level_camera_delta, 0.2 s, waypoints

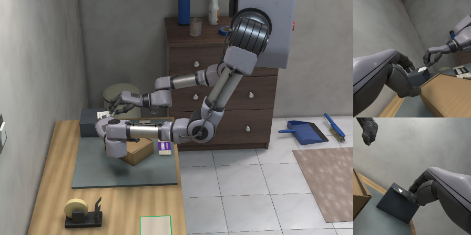R -270 1159 1859, -76 64 -4, -64 -76 -4, 0, tips 15 42 124, 21 52 126, 5 55 125, -11 48 121, -28 49 109. L -254 1124 1661, -10 74 67, 37 65 -66, 50, tips 15 -15 125, 23 -79 125, 5 -80 125, -14 -80 121, -35 -80 110. Base. Camera 1261, 0 54 84, 100 0 0

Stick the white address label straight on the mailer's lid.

R510475501500500500501t502510496i499492497m500497499r500499500l500500500 L503501488501500500501t500500500i500500500r500500500l500500500 B500500500
